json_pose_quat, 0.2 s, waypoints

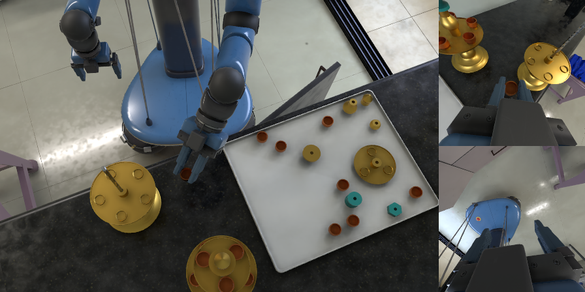R 240 -220 -1, 0 0 -100, 0 -100 0, 94. L 611 23 152, 62 -45 -64, -59 -81 0, 29. Base. Camera 910 74 1062, -37 3 -93, 8 100 0
{"right": {"position": [0.240, -0.220, -0.001], "rotation": [0.000, 1.000, 0.000, 0.000], "gripper": 0.094}, "left": {"position": [0.611, 0.023, 0.152], "rotation": [0.132, 0.862, -0.281, 0.401], "gripper": 0.029}, "base": [0.000, 0.000, 0.000]}

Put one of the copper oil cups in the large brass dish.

{"left": {"position": [0.637, -0.019, 0.169], "rotation": [0.158, 0.842, -0.336, 0.391], "gripper": 0.023}}
